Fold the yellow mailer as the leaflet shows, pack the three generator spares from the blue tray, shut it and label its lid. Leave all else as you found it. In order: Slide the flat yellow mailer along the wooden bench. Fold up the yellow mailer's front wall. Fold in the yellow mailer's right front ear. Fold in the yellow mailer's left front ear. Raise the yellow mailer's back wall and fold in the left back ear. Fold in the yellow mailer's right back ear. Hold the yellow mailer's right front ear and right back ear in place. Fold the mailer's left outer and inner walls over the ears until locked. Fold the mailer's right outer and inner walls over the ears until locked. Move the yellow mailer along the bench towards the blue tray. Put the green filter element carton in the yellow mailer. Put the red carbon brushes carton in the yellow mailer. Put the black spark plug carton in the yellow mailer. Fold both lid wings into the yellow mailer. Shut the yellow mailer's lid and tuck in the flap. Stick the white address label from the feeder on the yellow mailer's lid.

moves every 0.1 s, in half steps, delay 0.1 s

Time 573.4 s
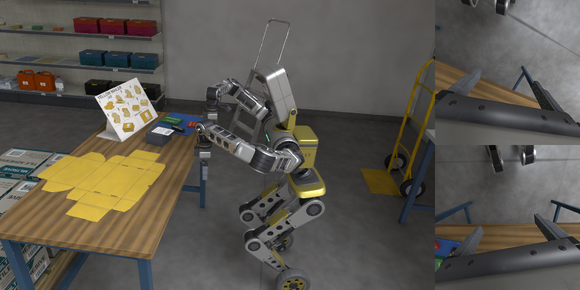C528 R497690636500600500506500400110e523648702 L491698554500600500506500400110e545654509

hold
R500496500 L500496500
R500488500e500488500 L500486500e500488500
R500474500e500474500 L500474500e500472500
R500462500e500462500 L500462500e500462500
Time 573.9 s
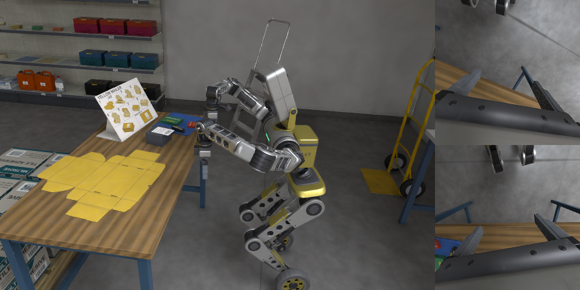C528 R497688636500600500506500400110e523647702 L491696554500600500506500400110e545653509

R500454500e501456498 L500454500e499458502
R500450500e501456498 L500450500e499456502
R500454500e500458500 L500454500e500456500
R500456500e500458500 L500456500e500456500
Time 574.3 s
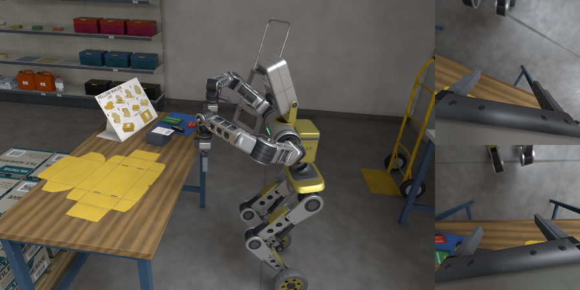C528 R497678636500600500506500400110e523638702 L491686554500600500506500400110e545645509

R500456500e500456500 L500458500e500458500
R500456500e500456500 L500458500e500458500
R500458500e500458500 L500458500e500458500
R500462500e500460500 L500462500e500460500
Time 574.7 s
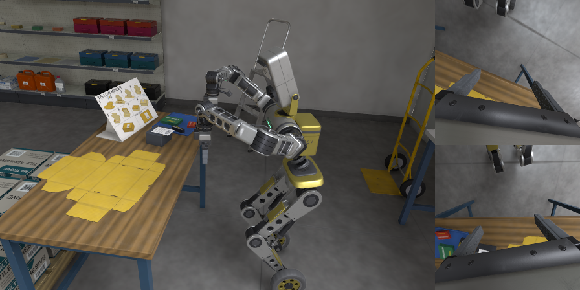C528 R497670636500600500506500400110e523629701 L491678554500600500506500400110e545635509

R500462500e500460500 L500462500e500460500
R500458500e500458500 L500458500e500458500
R500456500e500458500 L500456500e500458500
R500460500e500460500 L500458500e500458500
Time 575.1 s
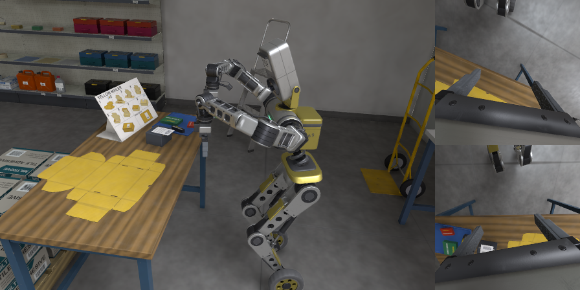C528 R497661636500600500506500400110e523620701 L490670554500600500506500400110e545627509

R500462500e500460500 L500462500e500460500
R500464500e500460500 L500462500e500460500
R500468500e499462502 L500468500e499464497
R500478500e498470503 L500480500e499470497
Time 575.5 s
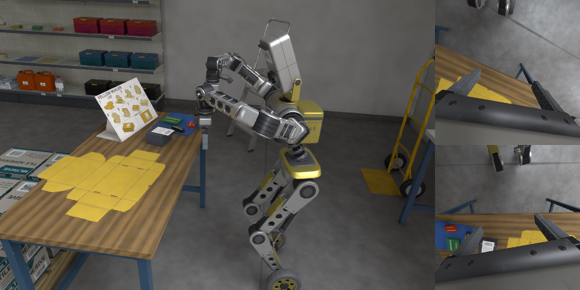C528 R497652636500600500506500400110e523611701 L491660554500600500506500400110e545618509

L500492500
hold
hold
hold
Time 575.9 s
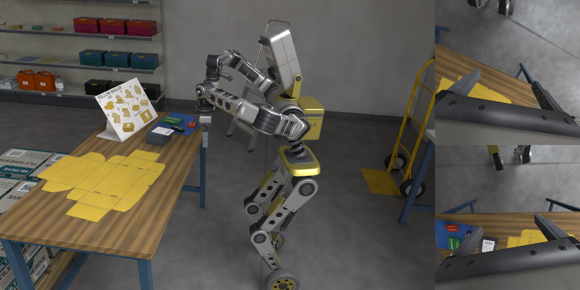C528 R497651636500600500506500400110e523608702 L491659554500600500506500400110e545614509

hold
hold
B500500504
B501500511
B502500518
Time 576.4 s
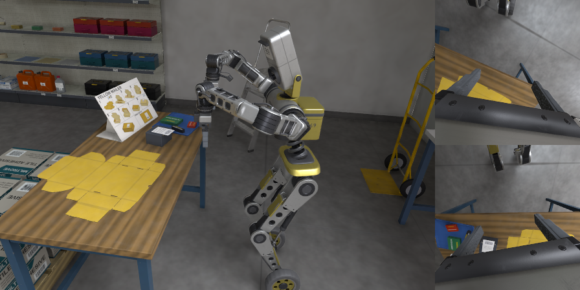C528 R497650635500600500507500400110e523608702 L491658554500600500507500400110e546614509

B503500525
B504500532
L501500498 B505500539
B505500545
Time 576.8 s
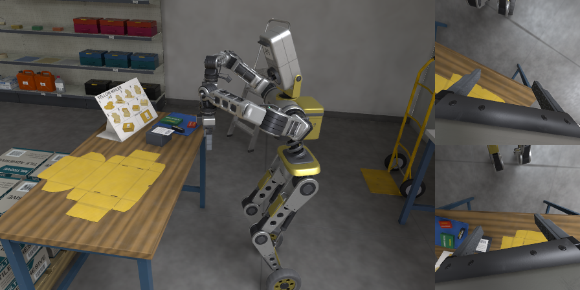C528 R495650628500600500514500401110e516608696 L494658547500600500514500401110e552614505

R499500497 B506500552
B507501557
L501500498 B507501562
B507501567
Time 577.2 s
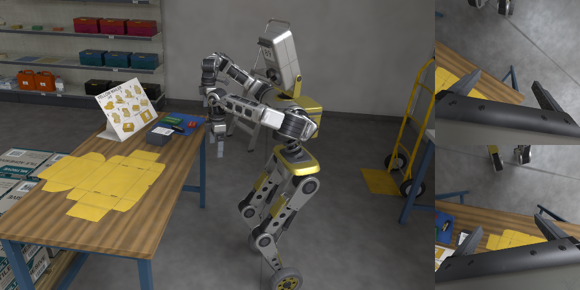C528 R492650612500600500528500404110e503608683 L504658532500600500528500404110e567614499

B508500572
B509500576
B509500579
B509501581
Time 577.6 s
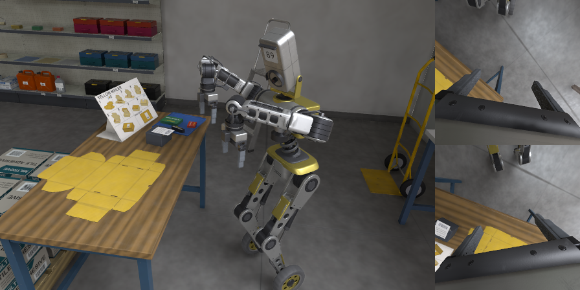C528 R492650590500600500548500412110e488608661 L521658514500600500548500412110e590614495

B510501583
B510501585
L500500500 B510501586
B510501586
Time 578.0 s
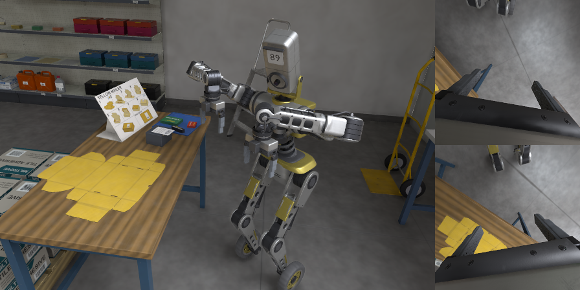C528 R497650568500600500565500424110e477608632 L541658499500600500565500424110e616614497

B510501586
B509501585
B509501583
B509500581
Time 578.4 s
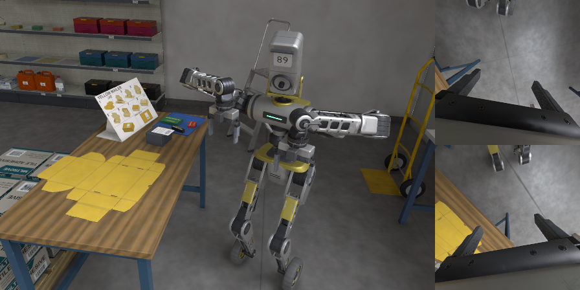C528 R511650540500600500584500446110e473608601 L573658487500600500584500446110e642614505

B509500578
B509500575
B508501571
B508501567
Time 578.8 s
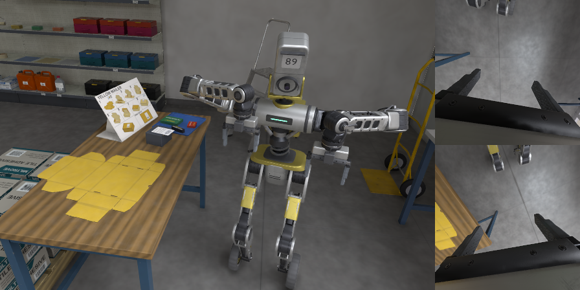C528 R528650522500600500594500467110e477608572 L600658485500600500594500467110e663614518

B507501561
B506500556
B505500550
B505500545
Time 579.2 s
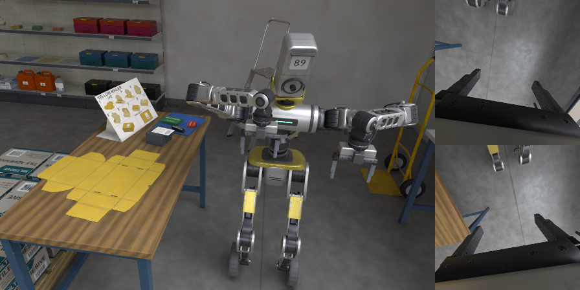C528 R544650511500600500599500485110e484608550 L622658487500600500599500485110e678614531

L498500499 B505500538
B504500531
R497500501 B503500524
B502500517
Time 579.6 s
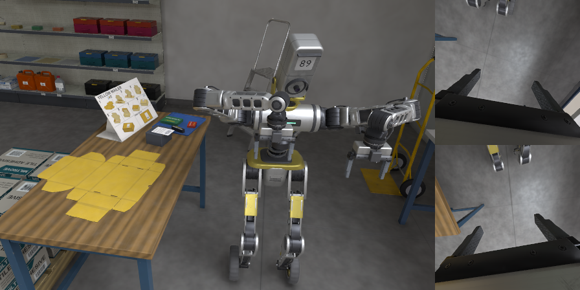C528 R555650505500600500600500497110e491608537 L635658491500600500600500497110e685614541

L498500499 B501500510
B501500502
B507500492
B516500481
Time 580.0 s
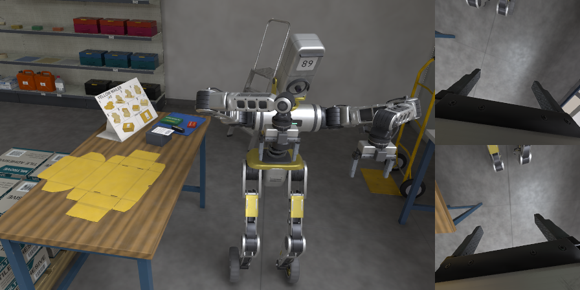C528 R558650504500600500600500500110e493608533 L638658492500600500600500500110e687614544

B527499470
R498502496 L498502496 B536499460
L497500498 B544498451
B551498443
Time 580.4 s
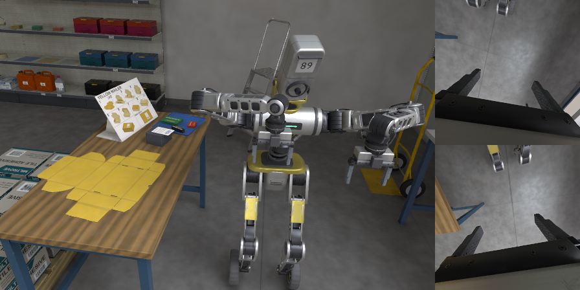C528 R549650496500600500600500492110e487608531 L629658478500600500600500492110e682614525

R498500499 B558497436
B563496430
B567495425
L496500500 B569495422
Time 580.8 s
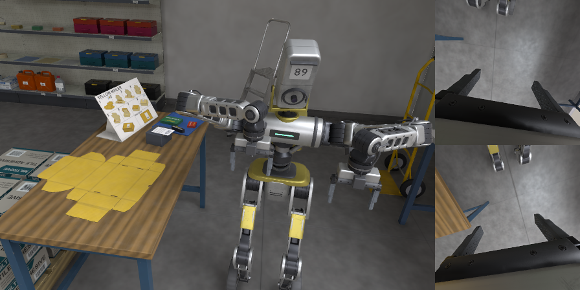C528 R528650480500600500596500474110e474608526 L603658447500600500596500474110e664614484

B570495421
B570495421
R499500502 B569495423
B565495427
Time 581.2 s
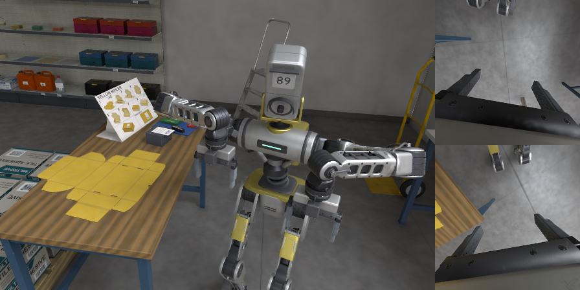C528 R498650466500600500588500452110e456608523 L563658416500600500588500452110e630614438

B561496432
B555497438
B548497445
L503500499 B540498454
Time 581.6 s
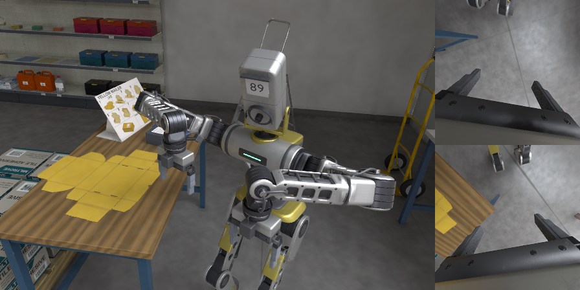C528 R469650459500600500576500435110e439608524 L522658398500600500576500435110e593614406

L503498502 B532499464
R503500499 B523500474
B513500485
L504498500
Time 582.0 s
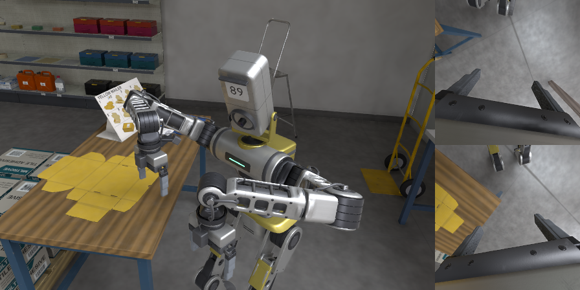C528 R452650459500600500568500427110e431608526 L499658391500600500568500427110e570614391

hold
R503498499
hold
hold
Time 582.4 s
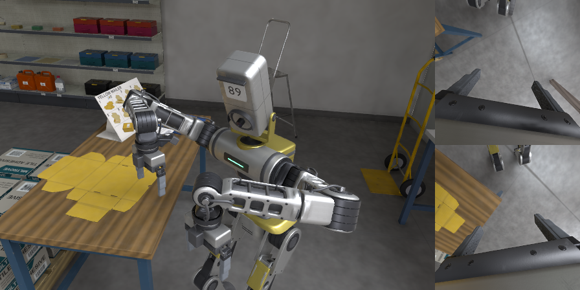C528 R452650459500600500568500426110e430608526 L498658391500600500568500426110e569614390

hold
hold
B500500499
B500500494
B500500487
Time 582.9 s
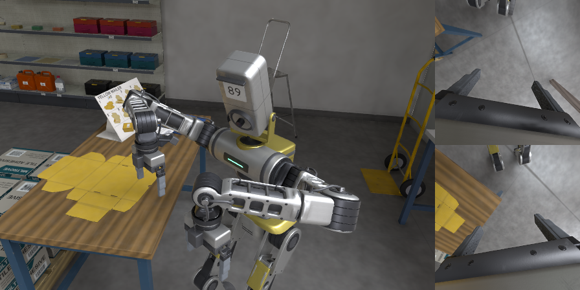C528 R452650459500600500567500426110e430608526 L497658391500600500567500426110e569614390

B500500479
B500500471
R499500502 L499500502 B501500463
B501500455
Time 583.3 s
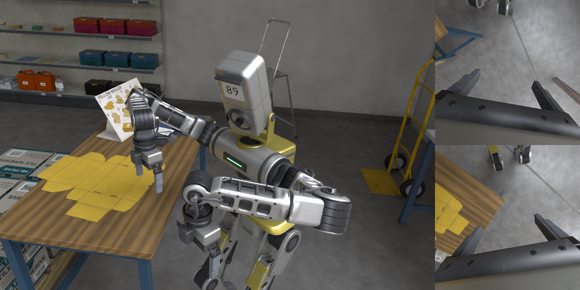C528 R449650464500600500563500422110e431608533 L491658394500600500563500422110e562614389

L497500501 B501500448
B500500442
B500500437
B501500432
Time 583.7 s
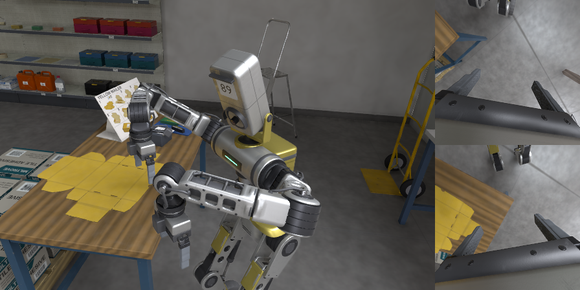C528 R444650475500600500553500415110e436608548 L476658401500600500553500415110e543614387

B501500428
R499500502 B501500424
L499500502 B501500420
B501500417
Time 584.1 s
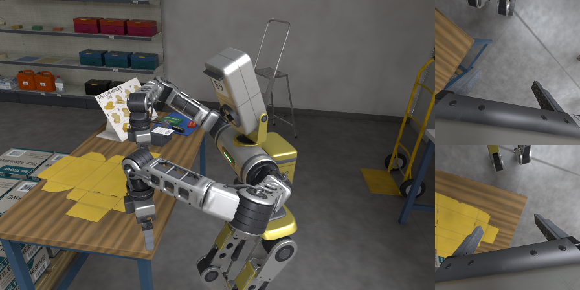C528 R439650499500600500532500405110e447608569 L453658418500600500532500405110e518614388

B501500416
B501500416
B501500415
B501500416
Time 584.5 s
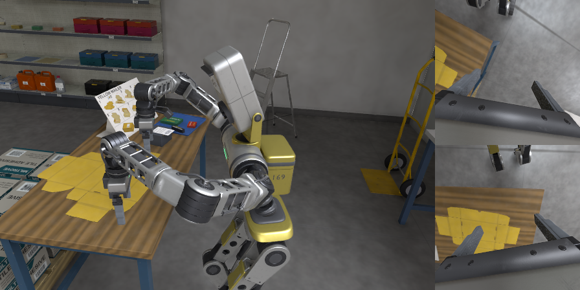C528 R439650524500600500507500400110e465608590 L433658443500600500507500400110e488614397

B501500417
B501500420
B501500422
B501500426
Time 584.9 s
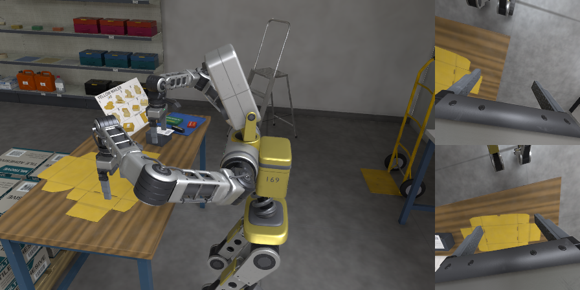C528 R446650548500600500483500402110e487608606 L420658470500600500483500402110e463614413

B501500430
B501500436
B501500442
L501500498 B501500448
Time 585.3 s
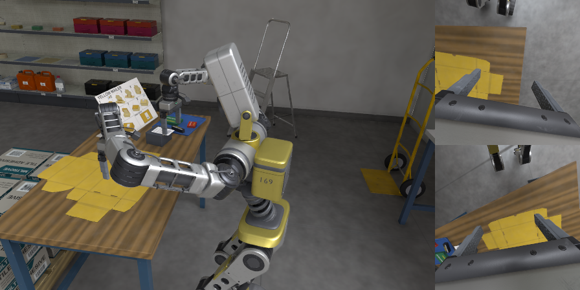C528 R455650564500600500465500406110e508608615 L415658493500600500465500406110e444614431

B500500454
R498500499 B500500461
B500500468
L498500499 B501500476
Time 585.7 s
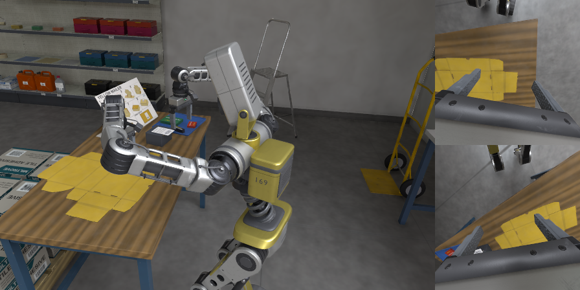C528 R464650576500600500451500413110e523608618 L414658512500600500451500413110e435614445

B501500484
R499500497 L499500497
hold
hold
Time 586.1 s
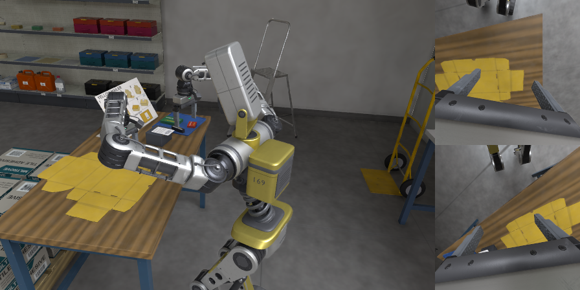C528 R468650581500600500445500416110e529608618 L414658520500600500445500416110e431614450

hold
hold
L473536530507506509500
L442574561516512516500
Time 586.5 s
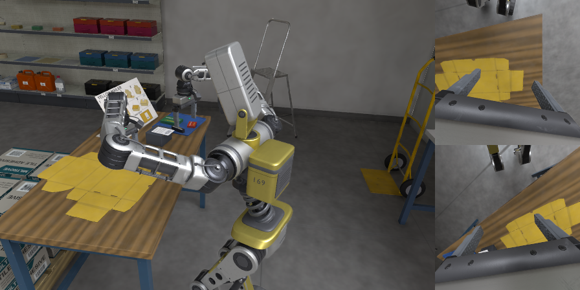C528 R468650580500600500446500416110e528608618 L415658519500600500446500416110e431614450

L430592575518514520500
L430590575520514521500e481536535
L431588576520514521500e483538536
L431588576520516521500e483542541
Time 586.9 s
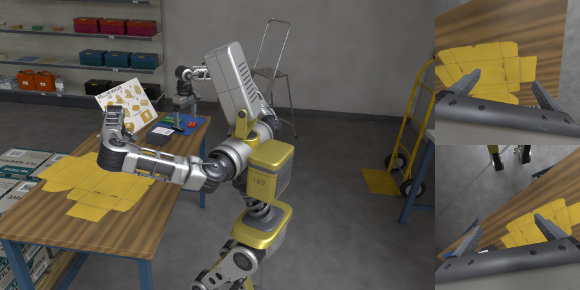C528 R468650580500600500446500416110e528608618 L403673531489599510439502421110e427621457

L430588575520516521500e483550544
L430588575520514521500e487554546
L431588576520514521500e490558552
L431588576520514521500e494562557
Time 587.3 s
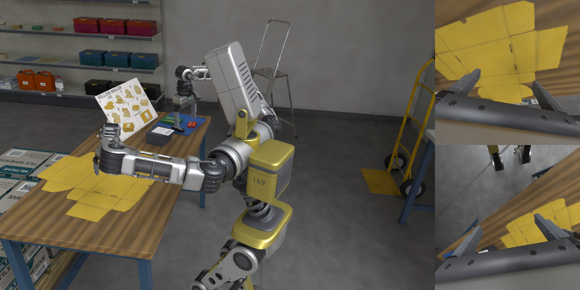C528 R468650580500600500446500416110e528608618 L387693549476593527430502429110e424631466

L431588576522516522500e498568562
Re500500500 L436580571520514521500e505572561
L460552544512508514500
L485520517
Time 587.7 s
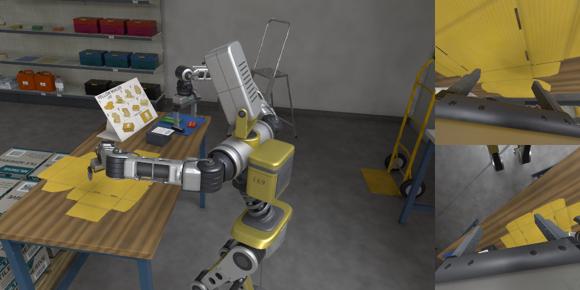C528 R468650580500600500446500416110e528608618 L372711564466584543422501437110e423645479

hold
hold
hold
R499502497
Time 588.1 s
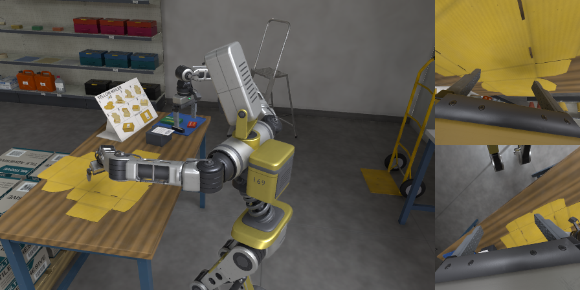C528 R468650580500600500446500416110e528608618 L371714566465582545421500438110e424648481

R497508489496504500500
R492514479490506501500
R488522469486510501500 L500500500
R486526457481514500500
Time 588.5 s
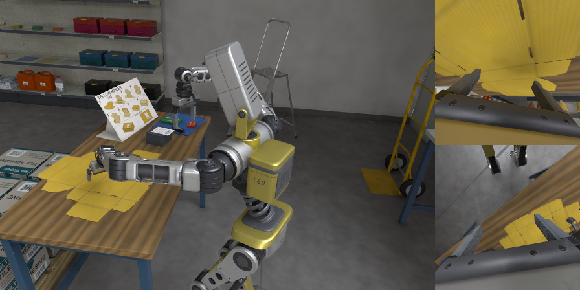C528 R467652578500600497444497417110e527609618 L371714566464582545422500438110e424648481

R486532445475518499500e486516503
R484536432469522498500e485518502
R483538422464528495500e482526503
R484536414460534492500e477532503
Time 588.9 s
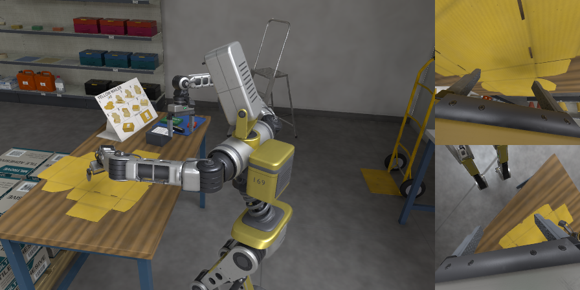C528 R464659565499597476432482429110e524612619 L371714566464582545422500438110e424648481

R485534405456538488500e476536504
R486530398450542482500e475540503
R487524394445548474500e474544501
R486516391443552466500
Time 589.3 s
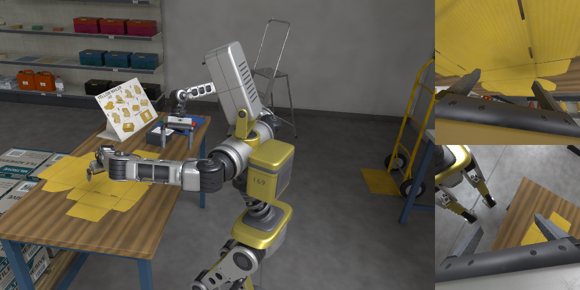C528 R461666544498584446412473461110e519619619 L371714566464582545422500438110e424648481

R486508391441554458500
R484500397439558450500
R481496407439560442500
R476494416437560434500
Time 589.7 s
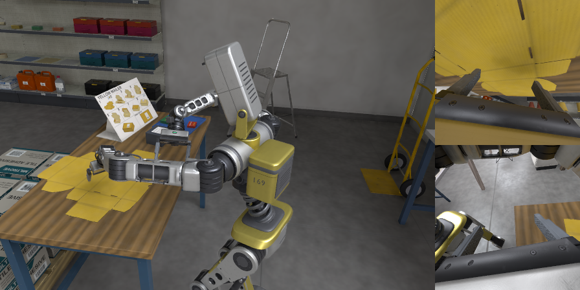C528 R458668524494560420400493502110e513630619 L371714566465582545422500438110e424648481

R471492427436562427500
R466496440436562420500
R465504453435560414500
R464514467436558413500
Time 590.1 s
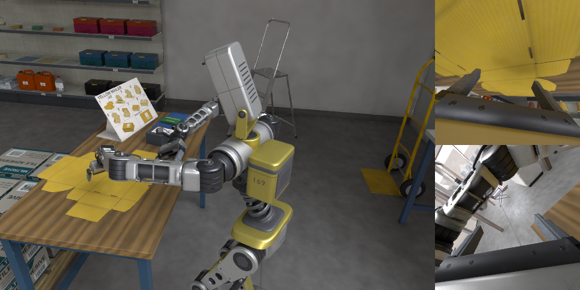C528 R453666508477527406422552534110e508642617 L371714566464582545422500438110e424648481

R464524478437556411500
R467538489438554409500e495576481
R473552498441554408500e498568480
R482562503444552411500e499560478
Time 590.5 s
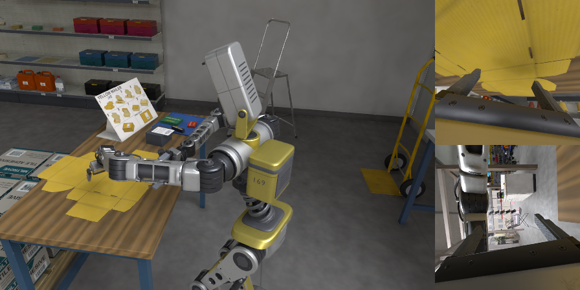C528 R445673503446509416496599513110e507659614 L371714566465582545422500438110e424648481

R492574505447550413500e501562475
R502580508453550416500e504560474
R515584509457550420500e505556473
R526584511463548426500e507550476
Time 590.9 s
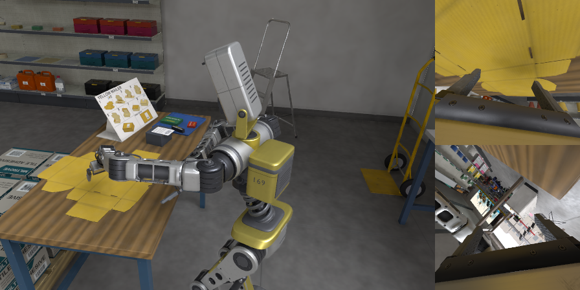C528 R444689504427522435553579468110e507672609 L371714566465582545422500438110e424648481

R533582511467546431500e510548476
R542578509470542438500e510544476
R547572507476540443500e509538477
R547564507481536449500e509534477
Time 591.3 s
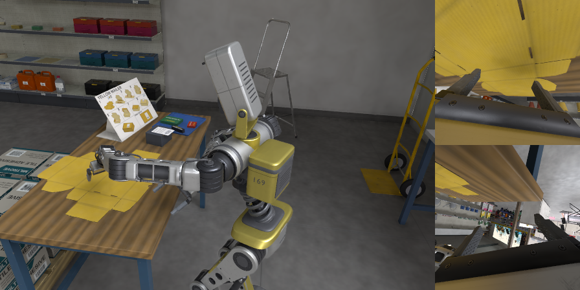C528 R451704506425543450566541437110e509683603 L371714566465582545422500438110e424648481

R548554505485532456500e508530479
R545546506488528462500e508526484
R541536506491524469500e507520485
R533528503494518475500e505516487
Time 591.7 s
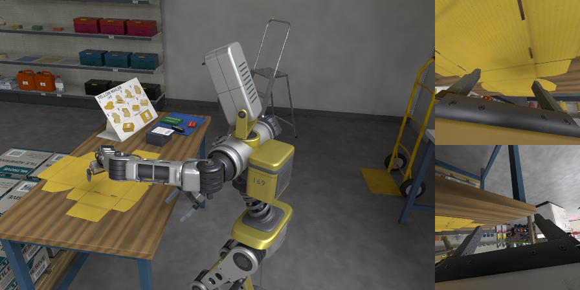C528 R461716507432562461557511418110e511689599 L371714566465582545421500438110e424648481

R527520502497514482500e504512489
R518514501498510487500
R509506501
R502502501
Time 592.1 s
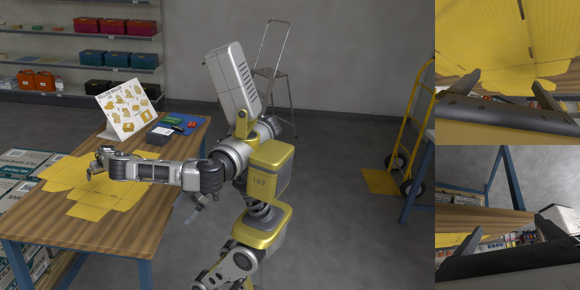C528 R467721508437570466548501412110e513692597 L371714566464582545422500438110e424648481

hold
hold
L499522502
L497544505500502500500
L496554507
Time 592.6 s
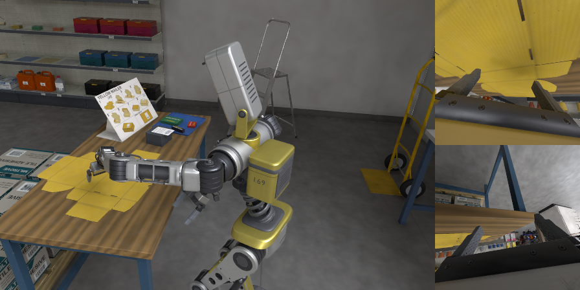C528 R467721508438571466548500412110e513692597 L370717566465582545421500438110e424649481

L498550508
L501542503
L500532500
L498526499
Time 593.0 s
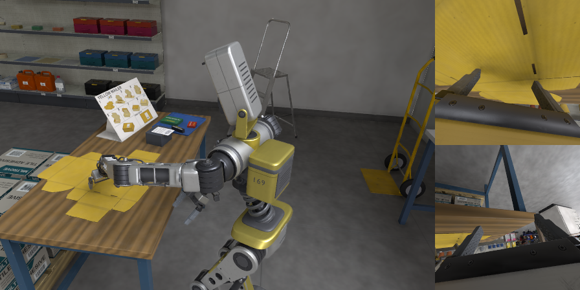C528 R467721508438571466548500412110e513692597 L370727567465582545421500439110e425656485

L500524500
L502520501
L501520498
L509522485495500497500
